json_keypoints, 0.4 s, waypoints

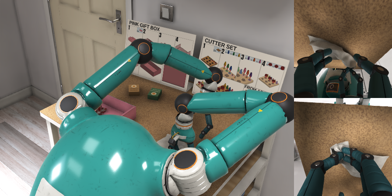R 318 -70 57, 0 0 -100, -6 100 0, 0, tips 0 -6 143, 12 6 145, -12 7 145. L 459 -38 76, -44 2 -90, -4 -100 0, 54, tips 0 35 145, 12 -36 147, -12 -36 147. Base. Camera -496 -550 897, 67 53 -53, 62 -78 0
{"right": {"points": [318.7, -69.8, 176.7, 319.1, -79.9, 56.7, 317.9, -60.0, 56.7], "thumb": [0.0, -6.1, 143.1], "index": [11.5, 5.7, 145.0], "middle": [-11.5, 6.7, 145.3]}, "left": {"points": [510.9, -40.6, 184.5, 457.1, -75.4, 76.5, 460.3, -1.6, 76.4], "thumb": [0.0, 35.4, 145.5], "index": [11.5, -35.6, 146.8], "middle": [-11.5, -35.6, 146.6]}, "base": [0.0, 0.0, 0.000]}

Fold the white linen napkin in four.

{"right": {"points": [321.6, -73.5, 171.5, 322.1, -83.6, 51.5, 320.9, -63.6, 51.5], "thumb": [0.0, -8.1, 143.1], "index": [11.5, 7.7, 145.0], "middle": [-11.5, 7.7, 145.2]}, "left": {"points": [502.8, -23.0, 194.2, 457.9, -54.2, 82.3, 463.0, 12.8, 81.7], "thumb": [0.0, 32.6, 145.5], "index": [11.5, -31.2, 146.9], "middle": [-11.5, -31.4, 146.7]}, "base": [0.0, -0.1, 0.000]}
